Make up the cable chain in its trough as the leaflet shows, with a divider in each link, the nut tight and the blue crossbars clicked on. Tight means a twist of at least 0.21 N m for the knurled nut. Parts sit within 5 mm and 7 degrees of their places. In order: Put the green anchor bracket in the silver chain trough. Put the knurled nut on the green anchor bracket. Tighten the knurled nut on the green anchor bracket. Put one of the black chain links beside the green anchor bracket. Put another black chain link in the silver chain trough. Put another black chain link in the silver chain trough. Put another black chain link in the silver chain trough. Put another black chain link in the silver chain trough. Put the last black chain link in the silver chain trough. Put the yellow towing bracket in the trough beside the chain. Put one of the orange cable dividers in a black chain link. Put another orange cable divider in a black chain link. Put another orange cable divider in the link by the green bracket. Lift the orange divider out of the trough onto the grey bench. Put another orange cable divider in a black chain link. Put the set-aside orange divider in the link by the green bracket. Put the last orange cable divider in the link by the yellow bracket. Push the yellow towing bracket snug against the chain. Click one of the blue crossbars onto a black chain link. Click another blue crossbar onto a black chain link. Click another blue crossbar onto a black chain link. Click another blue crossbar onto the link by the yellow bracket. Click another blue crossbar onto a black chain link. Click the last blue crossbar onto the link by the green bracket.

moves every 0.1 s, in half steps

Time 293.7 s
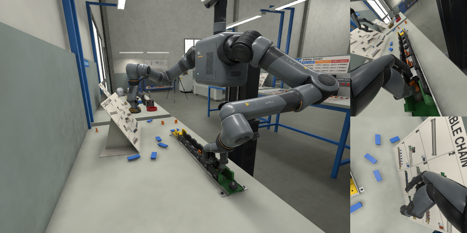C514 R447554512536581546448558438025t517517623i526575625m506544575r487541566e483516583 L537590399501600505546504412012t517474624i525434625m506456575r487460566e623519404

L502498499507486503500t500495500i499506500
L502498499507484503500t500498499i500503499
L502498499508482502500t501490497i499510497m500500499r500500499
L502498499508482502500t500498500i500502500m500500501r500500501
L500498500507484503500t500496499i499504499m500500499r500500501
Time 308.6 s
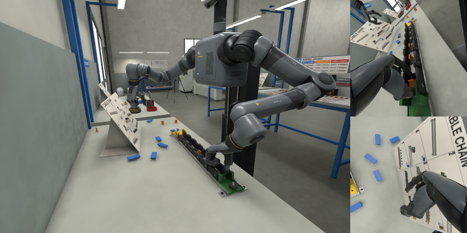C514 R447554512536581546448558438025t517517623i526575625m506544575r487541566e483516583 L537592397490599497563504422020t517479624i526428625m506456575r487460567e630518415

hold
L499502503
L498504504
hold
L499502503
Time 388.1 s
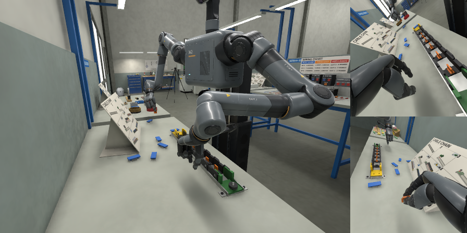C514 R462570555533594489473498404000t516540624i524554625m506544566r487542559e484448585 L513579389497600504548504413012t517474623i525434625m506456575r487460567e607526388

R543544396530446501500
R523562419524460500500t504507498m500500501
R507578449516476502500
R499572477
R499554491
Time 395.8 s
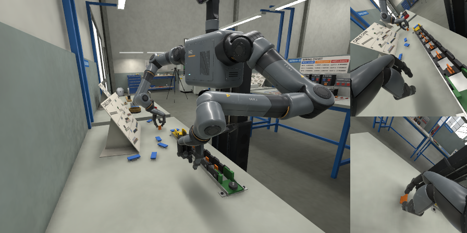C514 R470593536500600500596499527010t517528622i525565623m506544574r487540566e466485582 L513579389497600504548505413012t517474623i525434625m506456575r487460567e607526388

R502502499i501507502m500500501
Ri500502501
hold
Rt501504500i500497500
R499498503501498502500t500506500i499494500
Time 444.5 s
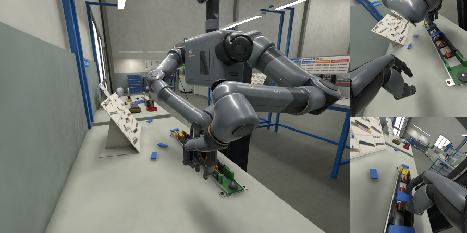C514 R520585452480596518493481598008t516529623i525564624m506545564r487542557e476513470 L517570363497600503562504421012t517474623i525434625m506456575r487460567e607522384

R501500502501502502500
R501502502504506502500e508516504
R502506499
R502508499501502502500e507516507
R501508502e506514505
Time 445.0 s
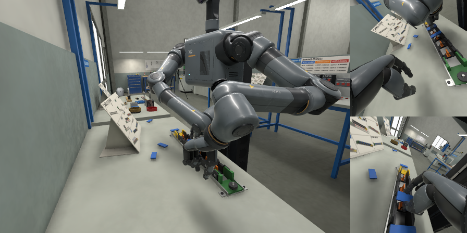C514 R520586452479596520496478598008t516529623i525564624m506545564r487542557e477516472 L517570363497600503562504422012t517474623i525434625m506456575r487460567e607522384

R500508500e503508505
R500506500e503506505
R500504500e502510506
R498504501e502510506
Re502508506
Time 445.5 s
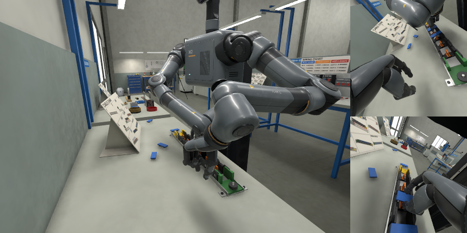C514 R520588453479596520496478598008t516529623i525564624m506545564r487542557e478519473 L517571363497600503562504422012t517474623i525434625m506456575r487460567e607522384

R500502500
R500504500
R500504500
R500500500
hold
Rt505517495r500501500
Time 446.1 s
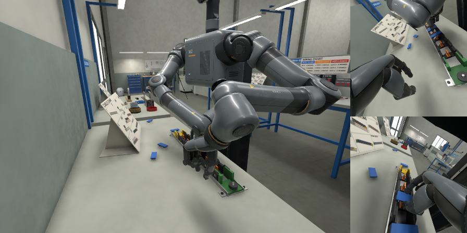C514 R520588452479596520496478598008t516530623i525564624m506545564r487542557e479519473 L517570363497600503562504422012t517474623i525434625m506456575r487460567e607522384

hold
hold
hold
R500500500
R504498502
hold
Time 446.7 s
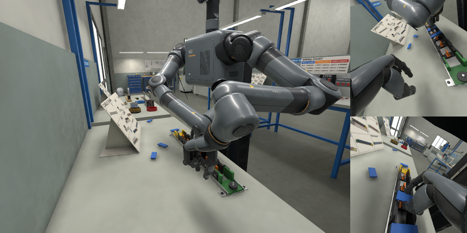C514 R520588453479596520496479598009t517529623i525564624m506545564r486543557e479519473 L517570363497600503562504422012t517474623i525434625m506456575r487460567e607522384

R503498501503502493500
R500500500505502487500
R496504498506502484500
R495504496506502484500
R497502495503502491500
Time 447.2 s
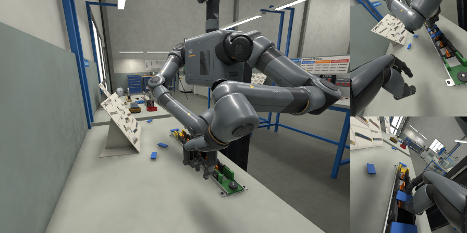C514 R521588452489596524495475597009t517529623i525564624m506545564r486543557e477520475 L517570363497600503562504422012t517474623i525434625m506456575r487460567e607522384

R497500495498500497500
R496500498487500495500
R496502501476500492500
R496502505472500490500e456484520
R497502507474500491500e457474515
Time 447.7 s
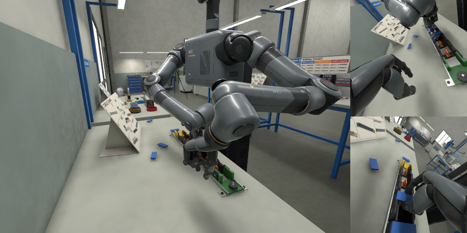C514 R520589452496599513494487599008t517530623i525564624m506545564r486543557e470518478 L517570363497600503562504422012t517474623i525434625m506456575r487460567e607522384

R496504505487500495500
R498504504496500498500
R498506501
R498508501
R498510501
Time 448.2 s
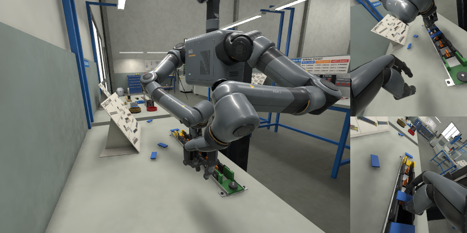C514 R520590452499600503494497600008t517529623i525564624m506545564r486543557e467516480 L517570363497600503562504422012t517474623i525434625m506456575r487460567e607522384

R498510501
R498510501
hold
R498500501
hold
hold
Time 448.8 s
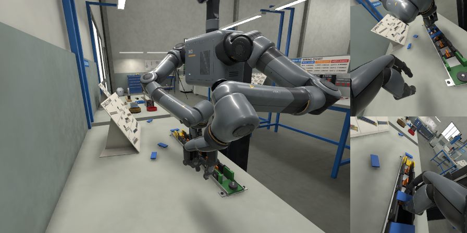C514 R520590452499600503494497600008t517529623i525564624m506545564r486543557e467516480 L517570363497600503562504422012t517474623i525434625m506456575r487460567e607522384

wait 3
R498500501t502510497i499491497
Rt500501500i500499500
R498500501t500499500i500501500
R498496501t500499500i500502500
R498480501t501499500i500502500e492480491
R500466500t501498500i500502500e487466485
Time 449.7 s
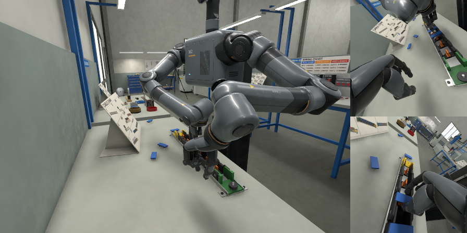C514 R520587452499600503494497600012t517527623i525567625m506545564r486543557e466514479 L517570363497600503562504422012t517474623i525434625m506456575r487460567e607522384

R500474500t501492500i501508500m500499504r500499503e492476488
Rt500486500i501513500m500500506r500498506
Rm500500506r500498507
Rm500500506r500499506
Rm500500505
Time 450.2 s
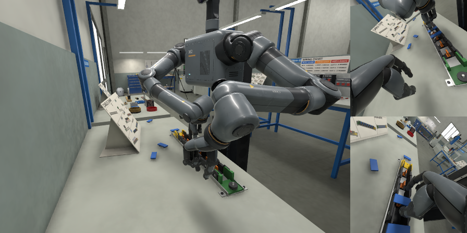C514 R520584452499600503494497600032t517513623i527580625m506544572r487541565e465511478 L517570363497600503562504422012t517474623i525434625m506456575r487460567e607522384

R498496501m500500504r500500502
R497486499500502500500
R481476493498508497500
R450468483494520487500
R418468478489532481500
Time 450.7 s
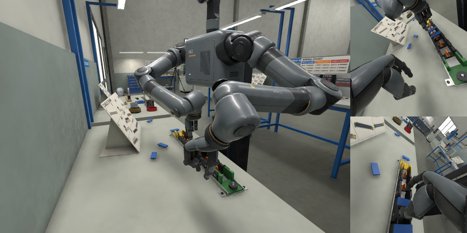C514 R515579450503600501502499600033t517512623i527580625m506544575r487541566e459509482 L517570363497600503562504422012t517474623i525434625m506456575r487460567e607522384

R397480480483542478500
R389492493478552481500
R395500516478562489500
R411506543487566499500
R435512568506566508500
